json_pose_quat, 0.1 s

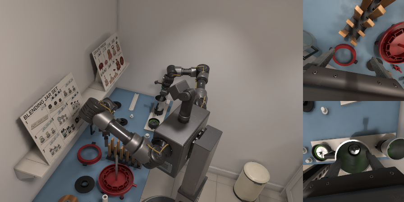R 456 -491 171, 16 7 -98, 44 -90 1, 73. L 480 160 202, 0 0 -100, -71 71 0, 110. Base. Camera -281 976 1364, 39 -70 -60, -83 -55 10
{"right": {"position": [0.456, -0.491, 0.171], "rotation": [0.017, -0.970, -0.227, -0.086], "gripper": 0.073}, "left": {"position": [0.480, 0.160, 0.202], "rotation": [0.001, -0.382, 0.924, -0.002], "gripper": 0.110}, "base": [0.000, 0.000, 0.000]}

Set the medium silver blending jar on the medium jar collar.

{"right": {"position": [0.456, -0.491, 0.162], "rotation": [0.018, -0.970, -0.227, -0.086], "gripper": 0.110}, "left": {"position": [0.480, 0.161, 0.202]}}
